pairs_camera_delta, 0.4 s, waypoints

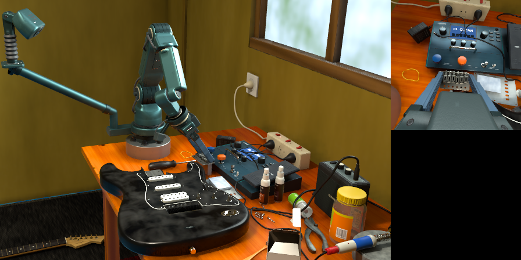R 27 73 1513, 49 70 52, 44 32 -84, 63. Camera 1359, 3 -94 -34

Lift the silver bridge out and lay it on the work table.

position x=+0 y=+3 z=+1 rotation rx=+0.0 ry=+0.0 rz=+0.0 grip=-10
